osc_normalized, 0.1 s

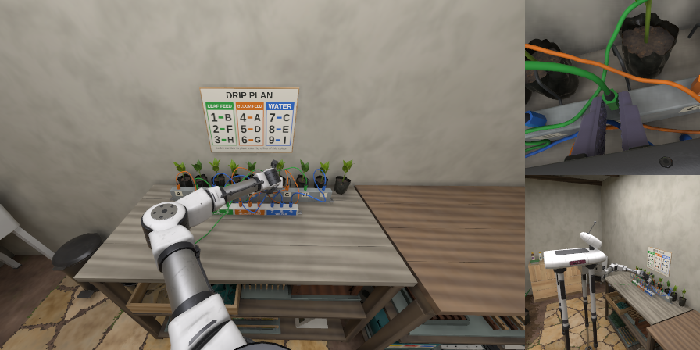R 941 -32 901, 71 -1 -70, -2 -100 0, 15. Base. Head 0 34. Camera 258 0 1435, 83 0 -56, 0 -100 0

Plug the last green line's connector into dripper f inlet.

[-0.001, 0.000, -0.002, 0.000, 0.000, 0.000, 1.00, 0.000, 0.000, 0.000, 0.000, 0.000]
